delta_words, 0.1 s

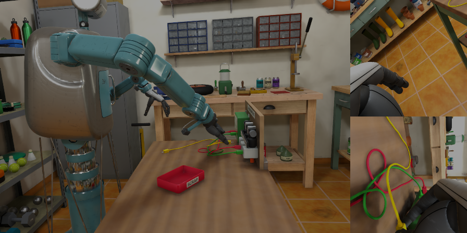R 176 314 1038, 63 77 -5, 9 0 100, 1, tips 16 36 124, 16 59 126, 7 45 62. L -117 284 1498, -11 99 -1, -99 -11 -4, 96, tips 15 12 123, 21 -106 124, 4 -106 125. Base. Camera 371, -1 20 98, 100 6 0

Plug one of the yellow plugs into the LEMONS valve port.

R right 14 near 2 tipaway 0 close 1t501507498i501492498m500500500 L right 0
